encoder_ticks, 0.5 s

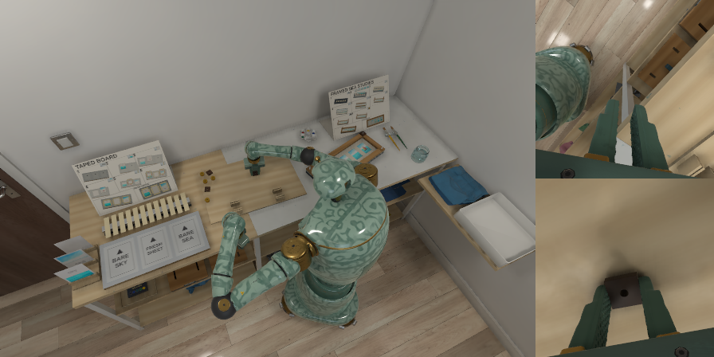R joints 83 3 -63 49 99 -118 -64, 631 -70 20, 0 0 -100, -60 -80 0, 29. L joints 81 82 -56 139 142 -126 13, 342 328 146, 0 0 -100, 100 2 0, 14. Torso joints 247. Base. Camera -114 608 1382, 40 -42 -82, -74 -68 -1
2991,2086,1327,2606,3171,709,1323,29,2972,2979,1407,3626,3669,613,2191,14,247,0,0,2048

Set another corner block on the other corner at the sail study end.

2992,2211,1327,2815,3296,603,1502,1,2974,2977,1407,3627,3671,611,2196,14,247,0,0,2048
